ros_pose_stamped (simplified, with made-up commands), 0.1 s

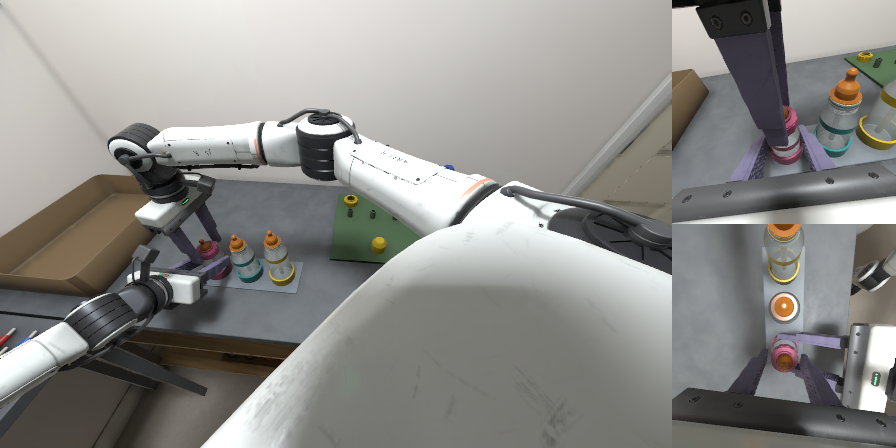R 590 -95 101, 1 0 -100, -47 88 0, 59. L 589 -93 51, 49 -66 -57, -81 -59 0, 53. Base. Head -47 45. Camera 125 -59 531, 48 -51 -71, -73 -68 0
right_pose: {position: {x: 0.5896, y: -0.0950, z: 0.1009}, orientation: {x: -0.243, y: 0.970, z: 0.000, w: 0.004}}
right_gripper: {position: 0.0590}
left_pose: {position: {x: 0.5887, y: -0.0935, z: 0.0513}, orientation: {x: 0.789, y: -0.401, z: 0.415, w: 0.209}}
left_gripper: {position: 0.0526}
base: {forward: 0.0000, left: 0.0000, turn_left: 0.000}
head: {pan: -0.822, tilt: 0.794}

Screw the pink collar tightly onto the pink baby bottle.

right_pose: {position: {x: 0.5889, y: -0.0943, z: 0.1009}, orientation: {x: -0.455, y: 0.890, z: 0.001, w: 0.004}}
left_gripper: {position: 0.0468}
base: {forward: -0.0002, left: 0.0000, turn_left: 0.000}
head: {pan: -0.820, tilt: 0.793}
